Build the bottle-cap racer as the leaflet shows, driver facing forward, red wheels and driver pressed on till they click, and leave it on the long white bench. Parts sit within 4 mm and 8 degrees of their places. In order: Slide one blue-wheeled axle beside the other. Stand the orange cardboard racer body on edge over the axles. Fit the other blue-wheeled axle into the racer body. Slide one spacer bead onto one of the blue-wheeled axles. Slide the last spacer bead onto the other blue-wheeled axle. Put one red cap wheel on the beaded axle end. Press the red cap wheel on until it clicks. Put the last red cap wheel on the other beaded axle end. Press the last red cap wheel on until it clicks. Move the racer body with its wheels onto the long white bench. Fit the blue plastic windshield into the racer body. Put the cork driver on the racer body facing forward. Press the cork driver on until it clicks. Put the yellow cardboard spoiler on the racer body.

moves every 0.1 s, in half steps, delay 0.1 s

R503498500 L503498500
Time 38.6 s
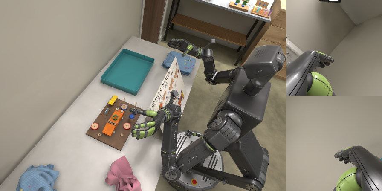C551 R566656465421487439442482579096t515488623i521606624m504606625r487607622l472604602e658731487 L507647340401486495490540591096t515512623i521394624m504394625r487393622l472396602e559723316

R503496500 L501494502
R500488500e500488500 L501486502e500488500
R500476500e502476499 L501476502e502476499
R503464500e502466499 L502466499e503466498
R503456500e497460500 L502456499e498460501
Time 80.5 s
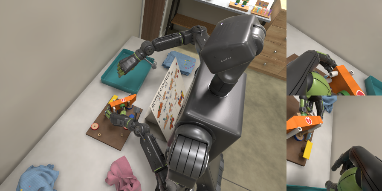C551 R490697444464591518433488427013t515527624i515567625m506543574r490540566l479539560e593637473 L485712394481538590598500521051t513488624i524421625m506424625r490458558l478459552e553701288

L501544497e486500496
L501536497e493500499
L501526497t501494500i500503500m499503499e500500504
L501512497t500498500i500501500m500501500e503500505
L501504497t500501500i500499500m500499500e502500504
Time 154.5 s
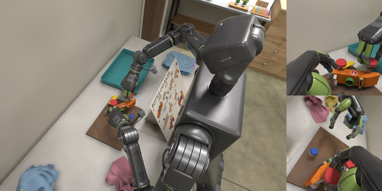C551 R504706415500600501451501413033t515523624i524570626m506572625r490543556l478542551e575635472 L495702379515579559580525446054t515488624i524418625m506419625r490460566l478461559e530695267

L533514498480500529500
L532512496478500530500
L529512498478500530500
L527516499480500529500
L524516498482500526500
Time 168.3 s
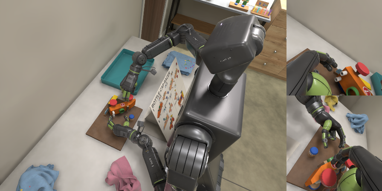C551 R503706415499600501452501412055t515512625i524582625m506582625r490540566l478539560e574636472 L489721384480535592598501521062t514491624i524415625m506415625r490460566l478461559e549698273

R486488542513490527500 L489514522
R484496550514490529500 L496504509
R479504557515488528500
R476512564514486526500
R475514562513488523500
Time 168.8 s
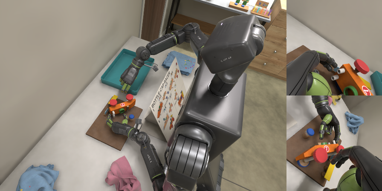C551 R498705429474596513461502408055t515512625i524582625m506582626r490540566l478539560e582634474 L488723388481535592598501520062t514491624i524415625m506415625r490460566l478461559e548700279

R481514552511490517500
R488510532508492510500
hold
hold
hold
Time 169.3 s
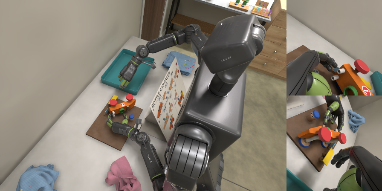C551 R493708439463592516467504406055t515512625i524582625m506582626r490540566l478539560e584636473 L488723388481535592598501520062t514491624i524415625m506415625r490460566l478461559e548700279

hold
R502498499 L493502516499502498500
L485504531
L485500531
L488498520
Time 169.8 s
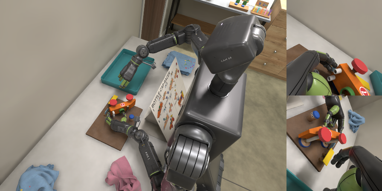C551 R494708439463592517467504406055t515512625i524582625m506582625r490540566l478539560e584636473 L485724393482535592598500520062t514491624i524415625m506415625r490460566l478461559e546700282

L493498508
hold
hold
Lt501494500i500505500m500505500
hold
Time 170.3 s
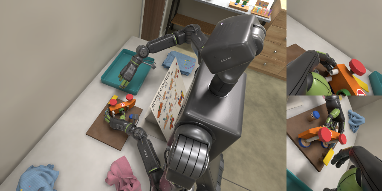C551 R494708439463592517467504406055t515512625i524582625m506582625r490540566l478539560e584636473 L484724395482535592598500520060t515491624i524416625m506416625r490460566l478461559e545701285

L502498499i500505500m500505500
Lt500496500i500505500m500505500
Lt500501500i499500500m500505500
Lm500505500
Lt500496500i500502500m500501500
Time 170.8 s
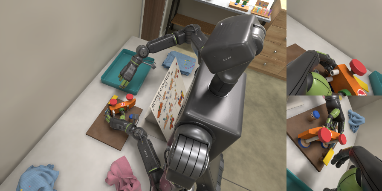C551 R494708439463592517467504406055t515512625i524582625m506582626r490540566l478539560e584636473 L484724395482535592598500520053t515489624i523419625m506422625r490460566l478461559e545701285

Lt500489499i500505499m500501499r500500497l501500498
Lt501487499i500506500m500502499
L501492497t501489499m500504499l501500497
L501484497t501489499i499506500m500506499r500500497
L501476497l500500498
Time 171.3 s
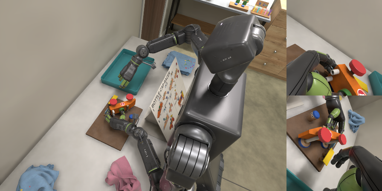C551 R494708439463592517467504406055t515512625i524582625m506582626r490540566l478539560e584636473 L484723395482535592598500520050t515486624i524420626m506421625r491460563l479461557e545701285

L501472497r500500497l500500498
L501482497
L501492497m500505499r499500497l500499498
hold
Lr500499497l500499498
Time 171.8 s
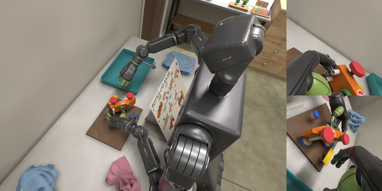C551 R494708439463592517467504406055t515512625i524582625m506582626r490540566l478539560e584636473 L484719395482535592598500519049t515486624i523421626m506422625r490460559l479460554e544701284

L498494496500500500500
L491478491493502499500e467496486
L484460484484506500500r499499499l500499499
L477456474477512499500
L471460468470514499500
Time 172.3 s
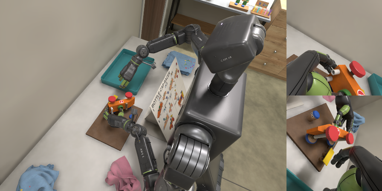C551 R494708439463592517467504406055t515512625i524582625m506582626r490540566l478539560e584636473 L481713392486545588599502515049t515486624i523421626m506422625r490459557l478458552e533699280

L467466465467516498500r500498499
L467470465467516498500
L466472464465516499500e410460477
L466474464465516499500e414456481
L465478462467514498500e423454485
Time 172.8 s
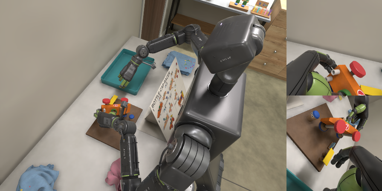C551 R494708439463592517467504406055t515512625i524582625m506582625r490540566l478539560e584636473 L473707383496569572600504501049t515486624i523421626m506422625r490457556l478458551e514692274

L465480462467514498500
L465482462465516499500
L468484463467516498500
L468486463468514499500
L469486465468514499500
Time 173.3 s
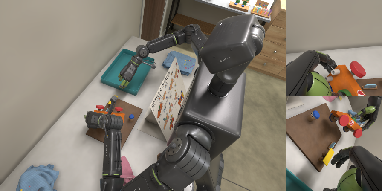C551 R494708439463592517467504406055t515512625i524582625m506582626r490540566l478539560e584636473 L464703372506588547599501486049t515486624i523421626m506422625r490457556l478458551e496680271

L471490464465514499500
L471492464465516499500
L471494464467516498500
L474496464467514498500
L476500465466514500500
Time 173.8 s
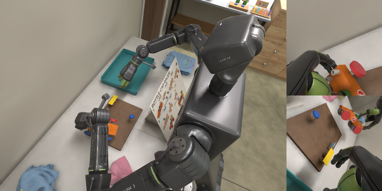C551 R494708439463592517467504406055t515512625i524582625m506582626r490540566l478539560e584636473 L455702361511598515596493473049t515486624i523421626m506422625r490457556l478458551e486670272

L476504465466514500500
L476508465467514498500
L477512467467516498500e480474513
L479520466468516499500
L480528463468514499500
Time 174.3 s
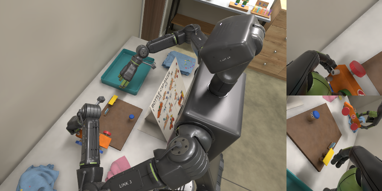C551 R494708439463592517467504406055t515512625i524582625m506582626r490540566l478539560e584636473 L448705351511598481591483463049t515486624i523421626m506422625r490457556l478458551e480663275

L481546462475510500500
L483562466484506500500
L491564475
L495552487498502501500
L499530494
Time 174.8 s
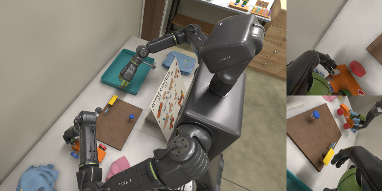C551 R494708439463592517467504406055t515512625i524582625m506582626r490540566l478539560e584636473 L444721342510593464588476460049t515486624i523421626m506422625r490457556l478458551e482665275

hold
hold
hold
hold
hold
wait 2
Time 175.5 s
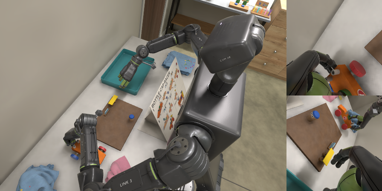C551 R494708439463592517467504406055t515512625i524582625m506582626r490540566l478539560e584636473 L444722342509593465589476460049t515486624i523421626m506422625r490457556l478458551e482665275

L502504499
L502510499497500499500
L502512499
L501512497t500492499i500504499m500503499
Lt500497500i500501500m500501500
L502500499t500501500i500499500m500499500
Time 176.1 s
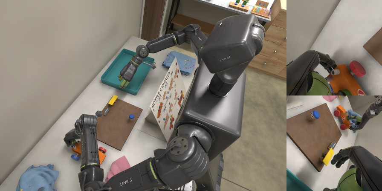C551 R494708439463592517467504406055t515512625i524582625m506582626r490540566l478539560e584636473 L444725342509593463588475460049t515486624i523421626m506422625r490457556l478458551e482666276

Lt500503500i500497500m500497500
Lt500505500i500495500m500495500
Lt500507500i500494500m500492500r500502504l501502502
Lt500505500m500494500r500501503l500501503
Lt500502500i500498500m500497500r500502507l500502506
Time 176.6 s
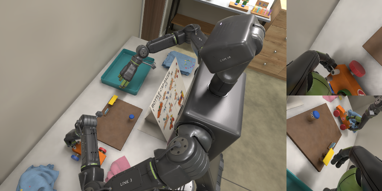C551 R494708439463592517467504406055t515512625i524582625m506582626r490540566l478539560e584636473 L444725342509593463588475460060t515491625i524415626m506417625r490458557l478459552e482666276

L502494499r500500504
L502476499l500500503
L502456499501500502500t500494500i500505500m500506500r500501504l501500503
L507448508507500505500t500488500i500511500m500512500
L513450520517498506500i500511500m500512500e494488489
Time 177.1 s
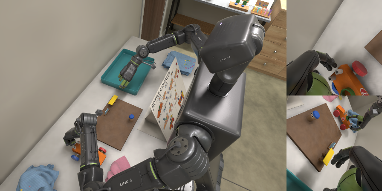C551 R494708439463592517467504406055t515512625i524582625m506582626r490540566l478539560e584636473 L444720342509593464589476460063t515492625i524414626m506415625r490459563l478460558e482665275

L519464531524498510500t500489500i500512500m500512500
L522478536529500516500t500490500i500513500m500512500
L525488537533500518500t500490500i500506500m500505500
L525492537533500518500t500497500i500506500m500505500
L525494541533502518500t500496500
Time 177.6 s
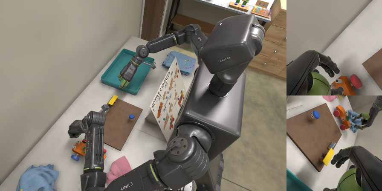C551 R494708439463592517467504406055t515512625i524582625m506582625r490540566l478539560e584636473 L449712353496599489591499458026t515474625i524433626m506433625r490460566l479461560e485667270

L527494545533502518500t500497499i500504499m500503499l500500499
L531498552534502516500t500497500i500501500m500501500l500501500
L533500560535504513500l500501500
L536504574532506505500i500499500e520534528
L541508587527506494500e512532551
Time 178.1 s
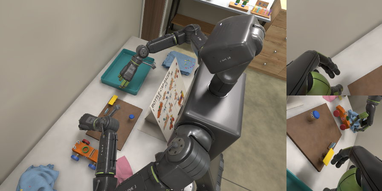C551 R494708439463592517467504406055t515512625i524582625m506582625r490540566l478539560e584636473 L455712367483597518588523459020t515471624i524436626m506436625r490460566l479461560e491674270

L541512591515504482500l500499500e503526571
L539516591505502472500e494516585
L534520586501502465500
L531526577500502466500
L524534553501500477500
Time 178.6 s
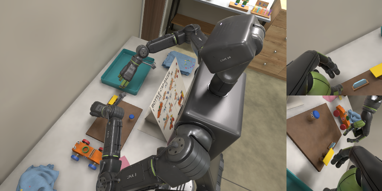C551 R494708440463592517467504406055t515512625i524582625m506582626r490540566l478539560e584636473 L467716392502595530590511459020t515471625i524436625m506436625r490460566l478461560e492680289

L515534531504498486500
L509522511
L503504501
hold
hold
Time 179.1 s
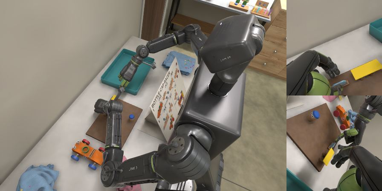C551 R494708439463592517467504406055t515512625i524582625m506582626r490540566l478539560e584636473 L471723401514594531591500459020t515471625i524436625m506436625r490460566l478461560e494682298

L500516500
L500534500
L501534497
L501524497
L501512497
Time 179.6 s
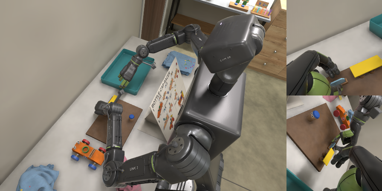C551 R494708440463592517467504406055t515512625i524582625m506582626r490540566l478539560e584636473 L471728401514594531591500459020t515471625i524436625m506436625r490460566l478461560e496684298

hold
hold
Lt500494500i500505500m500505500
hold
Lt500494500i500505500m500505500
Lt500494500i500505500m500506500
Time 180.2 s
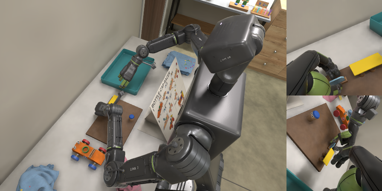C551 R494708439463592517467504406055t515512625i524582625m506582626r490540566l478539560e584636473 L471730401514594531591500459013t515467625i524439625m506439626r490460566l478461560e496684298

Lt500495500i500505500m500505500
Lt500495500i500505500m500506500
L501496497t500495500i500506500m500506500
L501490497t500497499i500501499m500501499
L501482497t500492497i499502499m500502498r500499498l501500499
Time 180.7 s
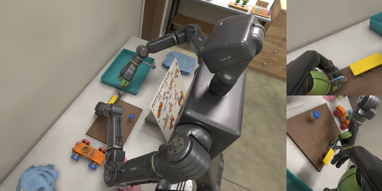C551 R494708439463592517467504406055t515512625i524582625m506582625r490540566l478539560e584636473 L470730401514594531591500459001t515461625i524446626m507446626r490460566l478461560e496684298

L501474497t501488495i499502498m499503497r500500497l501500497e488490500
L502472499t501490496i499504498r500500497e486490499
L502480499i499505498m499505498r500500497l501500497
Lr500500497l501500498
Lr500500497l501500498
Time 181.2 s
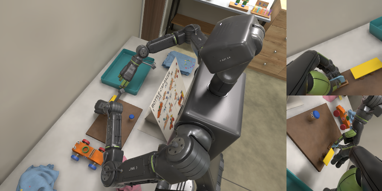C551 R494708439463592517467504406055t515512625i524582625m506582626r490540566l478539560e584636473 L471725401514594531591500459000t515459624i524445625m506445625r490460563l479461557e494683298

Lm500505498r500500497l500500498
L500496496
L499478485505500504500r500499497l500500498
L497458470508500510500
L497454445513500516500
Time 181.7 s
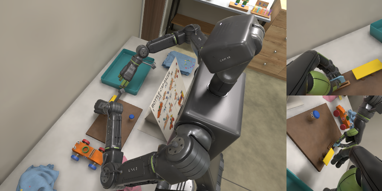C551 R494708440463592517467504406055t515512625i524582625m506582626r490540566l478539560e584636473 L470722399512594533591503459000t515460624i524445625m506446625r490460558l479460553e494683296

L497458424519500522500r499499499l500499499
L494464410520502523500
L493470404517502523500e524482386
L492478402513500516500r500499499l500499499e522468390
L490482403507500508500
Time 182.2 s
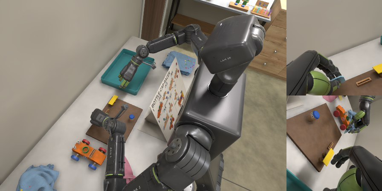C551 R494708439463592517467504406055t515512625i524582625m506582626r490540566l478539560e584636473 L468712378495588547588526461000t515460624i524445625m506446625r490459557l478459552e498681271

L487486402499500498500
L487488402492500490500
L488492404487502484500
L486498405483502482500
L487506407484500484500
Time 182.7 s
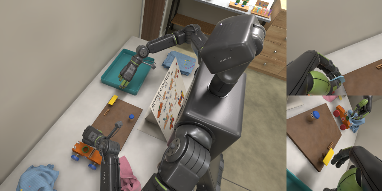C551 R494708439463592517467504406055t515512625i524582625m506582626r490540566l478539560e584636473 L464709351501591542590518459000t515460624i524445625m506446625r490458556l478459551e500665247

L489514414488500486500
L493524438493500492500e506454469
L497528461e506478485
L498518480
L502506495499500498500
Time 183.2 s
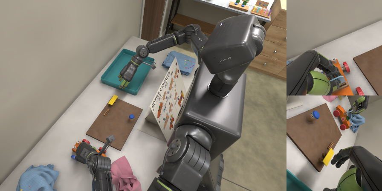C551 R494708439463592517467504406055t515512625i524582625m506582626r490540566l478539560e584636473 L461715334508593535591508459000t515460624i524445625m506446625r490458556l478459551e501651236

hold
hold
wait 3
L501498502
hold
L503498501
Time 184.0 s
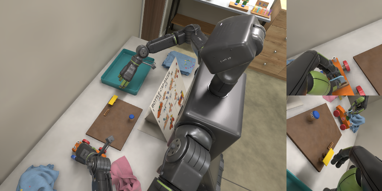C551 R494708439463592517467504406055t515512625i524582625m506582626r490540566l478539560e584636473 L461715334509593535591507459000t515460624i524445625m506446625r490458556l478459551e501651236

hold
hold
L502506499499500503500
L504514500
L504514500498498501500
L502510499
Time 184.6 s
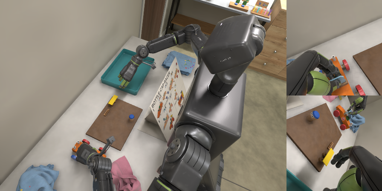C551 R494708439463592517467504406055t515512625i524582625m506582626r490540566l478539560e584636473 L462717334508594535591508459000t515460624i524445625m506446625r490458556l478459551e502652236

L502506499
hold
hold
hold
L502500499
L502504499t500493498i499504499m500504498r500499500
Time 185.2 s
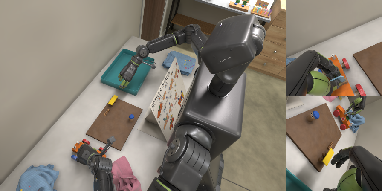C551 R494708439463592517467504406055t515512625i524582625m506582626r490540566l478539560e584636473 L462719334507594534591508459000t515460624i524445625m506446625r490458556l478459551e502653237

Lt500498500i500501500m500501500
Lt500501500i500499500m500499500r500501500
Lt500503500i500496500m500497500r500501500
Lt500505500i500495500m500495500
Lt500510500i500491500m500490500r500500503l500500503
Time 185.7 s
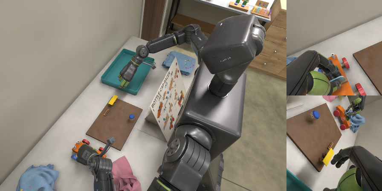C551 R494708439463592517467504406055t515512625i524582625m506582626r490540566l478539560e584636473 L462720334507594534591508459005t515463625i524442625m506443626r490458556l478459551e502654237

Lt500508500i500494500m500492500r500501504l500501503
Li500496500r500501507l501502506
Lm500499500
Lr500500504l500500503
R503496496t500504500i500496500m500496500 L502494499l500500502
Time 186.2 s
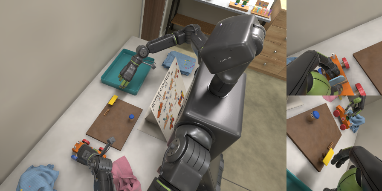C551 R494708439463592517467504406055t515512625i524582625m506582626r490540566l478539560e584636473 L462720334507594534591508459020t515471624i524436625m506435626r490460563l479461557e502654237

R506484483502492499500t501509499m500495499l500500499 L502480499r500500502
R513474465502482499500t500504500i500496500m500496500l501500500 L502468499
R521478443504474498500t501511499i500494500m500494499r500500499l501500499 L502476499l500500501
R526490426504470500500t499498500i500499500m500500501r500500501l500500501e481496499
R526498419505468497500m500501500e469498497
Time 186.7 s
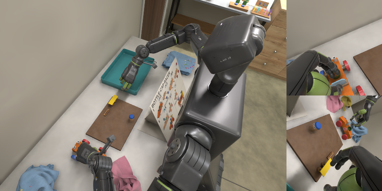C551 R497704427462592512484507401038t516522624i524575625m506575625r490540565l479539559e582635473 L462715334507594534591508459020t515471625i524436625m506436626r490460566l478461559e501651236

R526504419505468493500e458504494
R526510422504470486500t500498500
R522510428504472482500
R520512437502476478500 L502496499
R517516443500478475500
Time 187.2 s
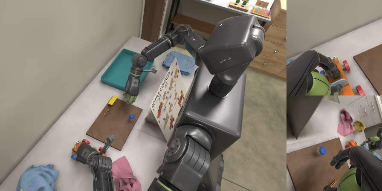C551 R503707409470595507511510401045t515517624i524577625m506577625r490540566l478539560e571636471 L462715334507594534591508459020t515471625i524436625m506436626r490460566l478461559e501651236

R516518446499478473500
R515520448499480473500
R514526451497480474500
R512532455498480476500
R509538467499484482500
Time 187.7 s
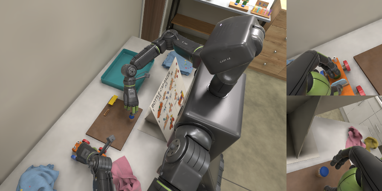C551 R507714393495600501534503406045t515517624i524577625m506577625r490540566l478539560e551643461 L462715334507594534591508459020t515471625i524436625m506436626r490460566l478461559e501651236

R507536480499490489500e472520474
R504522491
R504506498500498500500
hold
hold
